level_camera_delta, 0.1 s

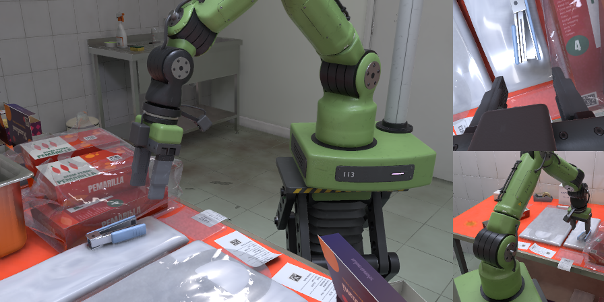R -149 344 721, -22 96 -17, -61 0 79, 60. Camera 459, 0 36 93, 100 1 0

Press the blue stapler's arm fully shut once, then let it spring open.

R508465506500500500534
